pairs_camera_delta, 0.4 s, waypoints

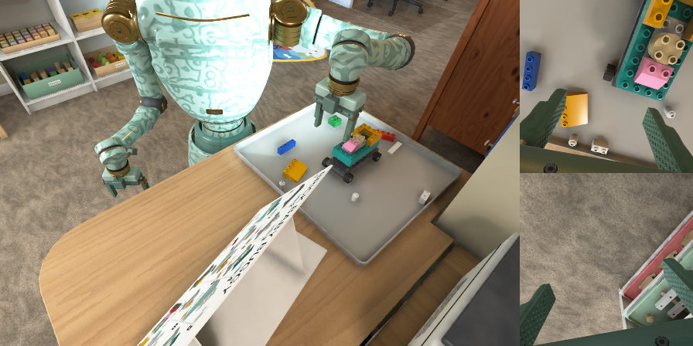R -460 74 1115, -1 67 74, 100 2 0, 110. L 187 -113 806, -1 67 74, 72 51 -46, 78. Base. Camera 1440, 1 -67 -74

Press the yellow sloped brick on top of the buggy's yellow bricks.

R: position x=+0 y=+0 z=+0 | L: position x=-42 y=+24 z=+3 rotation rx=-0.5 ry=+23.3 rz=+26.2 | base forward=+0 left=+0 turn_left=+0.0
